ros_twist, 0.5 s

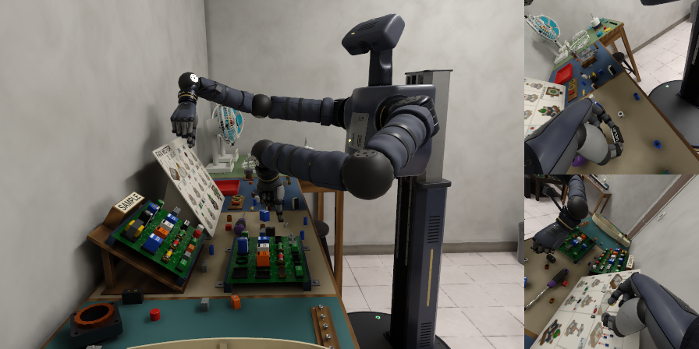R 646 -101 263, 0 0 -100, 18 98 0, 8, tips 15 31 124, 15 63 126, 7 44 74, -10 40 66, -21 39 59. L 397 93 62, -11 8 -99, 15 99 6, 16, tips 15 -24 124, 15 -67 125, 7 -44 64, -10 -42 57, -22 -41 52. Base. Camera 594 1065 401, -15 -97 -21, -99 16 -3

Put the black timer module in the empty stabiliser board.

right_twist: {linear: {x: 0.000, y: 0.000, z: 0.000}, angular: {x: 0.00, y: 0.00, z: 0.00}}
right_gripper: {position: 0.008}
right_thumb: {thumb_x: 0.000, thumb_y: 0.000, thumb_z: 0.000}
right_index: {index_x: 0.000, index_y: 0.000, index_z: 0.000}
right_middle: {middle_x: 0.000, middle_y: 0.000, middle_z: 0.000}
right_ring: {ring_x: 0.000, ring_y: 0.000, ring_z: 0.000}
right_little: {little_x: 0.000, little_y: 0.000, little_z: 0.000}
left_twist: {linear: {x: 0.050, y: 0.175, z: -0.009}, angular: {x: 0.04, y: 0.05, z: -0.03}}
left_gripper: {position: 0.001}
left_thumb: {thumb_x: 0.000, thumb_y: 0.000, thumb_z: 0.000}
left_index: {index_x: 0.000, index_y: 0.000, index_z: 0.000}
left_middle: {middle_x: 0.000, middle_y: 0.000, middle_z: 0.000}
left_ring: {ring_x: 0.000, ring_y: 0.000, ring_z: 0.000}
left_little: {little_x: 0.000, little_y: 0.000, little_z: 0.000}
cmd_vel: {linear: {x: 0.000, y: 0.000}, angular: {z: 0.000}}
